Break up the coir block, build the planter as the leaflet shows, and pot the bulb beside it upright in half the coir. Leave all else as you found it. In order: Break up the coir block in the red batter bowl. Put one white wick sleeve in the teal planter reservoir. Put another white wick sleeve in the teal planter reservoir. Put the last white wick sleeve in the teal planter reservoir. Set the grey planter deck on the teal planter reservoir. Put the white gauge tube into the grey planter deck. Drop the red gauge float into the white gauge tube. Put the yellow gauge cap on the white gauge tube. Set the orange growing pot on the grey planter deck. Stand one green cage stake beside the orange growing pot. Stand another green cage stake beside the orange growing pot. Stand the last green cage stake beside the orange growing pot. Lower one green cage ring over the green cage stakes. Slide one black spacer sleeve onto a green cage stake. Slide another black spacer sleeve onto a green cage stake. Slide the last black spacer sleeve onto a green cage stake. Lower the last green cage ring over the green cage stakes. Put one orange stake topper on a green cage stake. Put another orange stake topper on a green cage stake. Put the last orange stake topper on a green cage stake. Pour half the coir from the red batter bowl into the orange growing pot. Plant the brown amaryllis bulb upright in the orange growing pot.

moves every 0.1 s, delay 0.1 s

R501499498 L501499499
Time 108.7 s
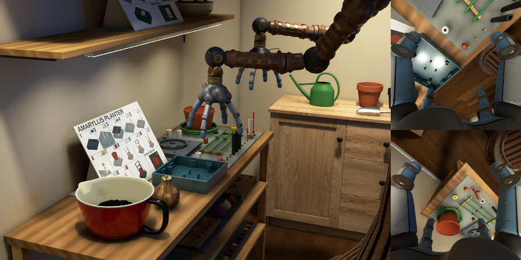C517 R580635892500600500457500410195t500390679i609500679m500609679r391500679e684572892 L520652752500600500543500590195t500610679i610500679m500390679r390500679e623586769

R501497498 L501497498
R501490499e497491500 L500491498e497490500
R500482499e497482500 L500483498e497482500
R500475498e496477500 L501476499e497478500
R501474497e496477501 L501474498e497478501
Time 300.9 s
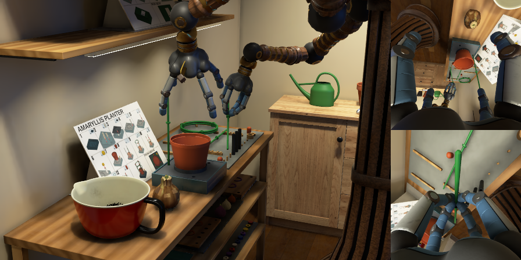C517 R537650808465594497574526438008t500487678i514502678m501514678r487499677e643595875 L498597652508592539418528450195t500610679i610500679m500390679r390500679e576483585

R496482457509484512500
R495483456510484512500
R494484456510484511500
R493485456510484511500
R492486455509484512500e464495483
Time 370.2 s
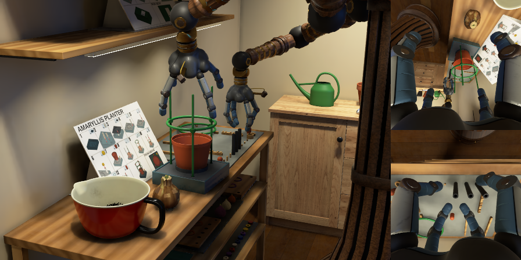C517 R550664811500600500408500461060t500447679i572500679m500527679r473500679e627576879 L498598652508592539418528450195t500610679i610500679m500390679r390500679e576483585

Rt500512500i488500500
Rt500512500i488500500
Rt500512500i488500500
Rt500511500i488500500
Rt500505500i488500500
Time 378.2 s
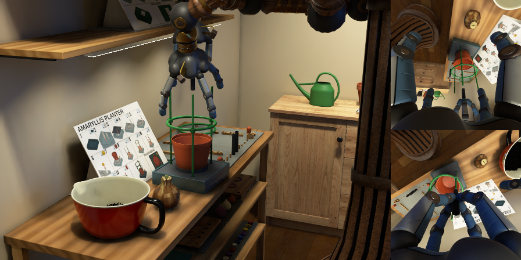C517 R498587700501600500400501509009t500486679i514500678m500515679r485500678e556530786 L498598652508592539418528450195t500610679i610500679m500390679r390500679e576482586

hold
R502505499
R502511498
R502511499
R503507501
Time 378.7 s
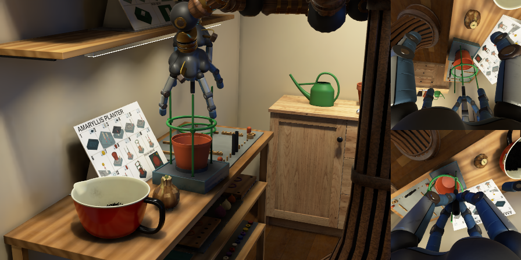C517 R498590699500600500400500509009t500486679i514500678m500515679r485500678e556532786 L498598652508592539418528450195t500610679i610500679m500390679r390500679e576482586

R503506501
R502505501
hold
hold
R502499500
hold
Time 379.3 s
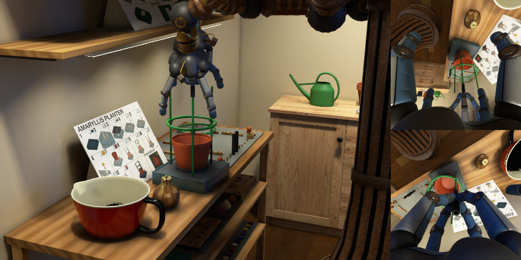C517 R498593699500600500400500509009t500486679i514500678m500515679r485500678e556534786 L498598652508592539418528450195t500610679i610500679m500390679r390500679e576482586

R502501501
R502508501
R502516501
R502525501e500510497
R502531501
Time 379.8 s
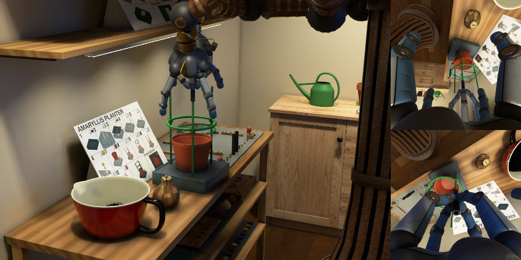C517 R498597699500600500400500509009t500486679i514500678m500515679r485500678e556536786 L498598652508592539418528450195t500610679i610500679m500390679r390500679e576482586

R501532501
R501532500
R502533500
R502531501e501515495
R502523501
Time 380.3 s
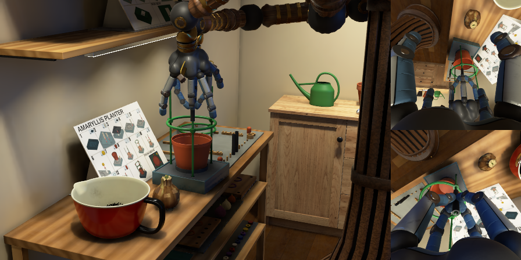C517 R498615699500600500400500509009t500486679i514500678m500515678r485500678e557546786 L498597652508592539418528450195t500610679i610500679m500390679r390500679e576482586

R502514501
R502506501
R502501501
hold
hold
Rt500511493i484500490m500483490r515500491
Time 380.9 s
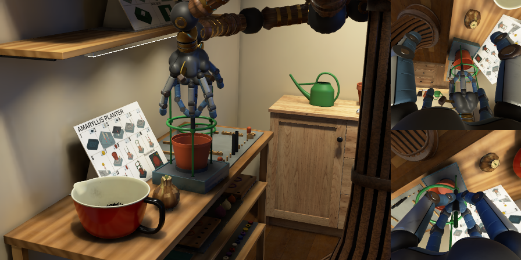C517 R498623700500600500400500509009t500486679i514500678m500515678r485500678e557549787 L498598652508592539418528450195t500610679i610500679m500390679r390500679e576482586

Rt500504498i494500497m500494497r505500497
Rt500499500i501500500m500501500r499500500
Rt500499500i501500500m500501500r499500500
Rt500498500i502500500m500501500r498500500
Rt500498500i502500500m500502500r498500500
Rt500494500i506500500m500506500r494500500
Rt500490500i509500500m500509500r491500500
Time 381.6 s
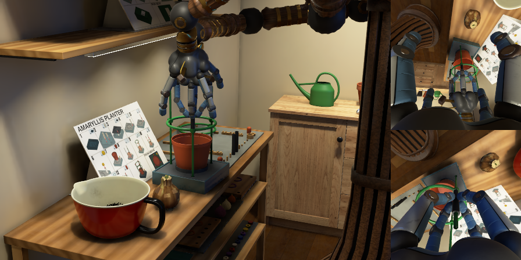C517 R498623700500600500400500509015t500483679i517500679m500518679r482500678e557549787 L498598652508592539418528450195t500610679i610500679m500390679r390500679e576482586

Rt500492500m500507500r493500501
hold
hold
hold
R502497500
R502484500
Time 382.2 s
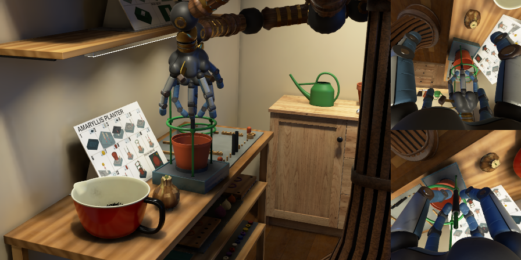C517 R498623700500600500400500509032t500474679i526500679m500526679r474500679e557549787 L498598652508592539418528450195t500610679i610500679m500390679r390500679e576482586

R502469500
R502463501e497480494
R502463501e498478495
R502463501
R505466503t500499500i501500500m500501500r499500500
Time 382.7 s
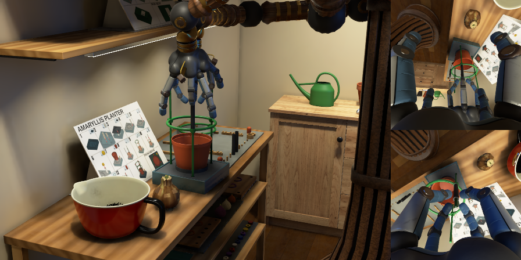C517 R498608700500600500400500509032t500474679i526500679m500526679r474500679e557541787 L498597652508592539418528450195t500610679i610500679m500390679r390500679e576482586

R516477513501498500500
R529488525501496500500
R536495533500495500500e505503543
R539498537500495499500e507501545
R539501537500495499500e509504543
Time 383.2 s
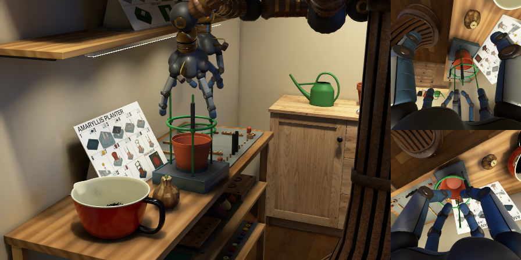C517 R508597709499600500400499504034t500473679i527500679m500527679r473500679e558538801 L498598652508592539418528450195t500610679i610500679m500390679r390500679e576482586

R537505536500495499500e511510541
R533508536500495498500e512508538
R530513538501495498500
R526517540501495499500
R523520541500494499500
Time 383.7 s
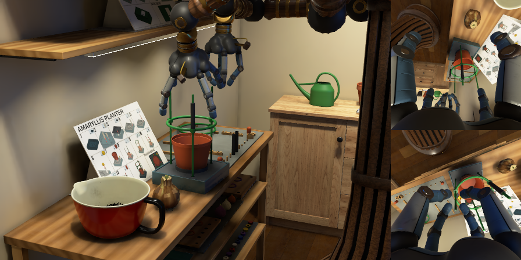C517 R527601729499600500400499495034t500473679i527500679m500527679r473500679e565541826 L498598652508592539418528450195t500610679i610500679m500390679r390500679e576483586

R520524541500494499500e520515536
R517527541501495499500e521514534
R516528541501495499500e523515533
R516528541500495499500e526516533
R516528540500495499500e528515533
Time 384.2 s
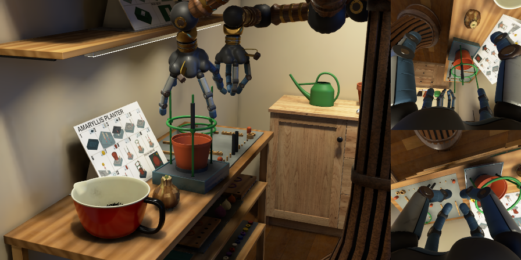C517 R536613749499600500401499485034t500473679i527500679m500527679r473500679e577550848 L498597652508592539418528450195t500610679i610500679m500390679r390500679e576483586

R515528541500495500500e529514530
R515528541500495500500e531513530
R514528540500495500500
R511531539501495500500
R509533537501495500500
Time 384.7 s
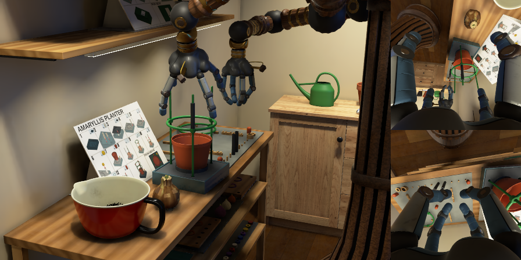C517 R544630774499600499403499474034t500473679i527500679m500527679r473500679e595558866 L498598652508592539418528450195t500610679i610500679m500390679r390500679e576483586

R506535536500495500500e526510517
R504536535500495500500
R502537534501495500500
R501538532501495500500
R501538524500497500500e514513504
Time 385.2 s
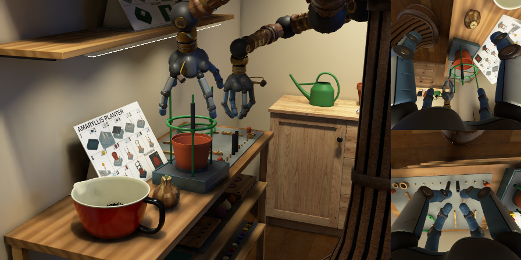C517 R546651794500600500406500465034t500473679i527500679m500527679r473500679e610565875 L498598652508592539418528450195t500610679i610500679m500390679r390500679e576483585

R501534515500498500500e508513500
R501520508e503508499
hold
hold
hold
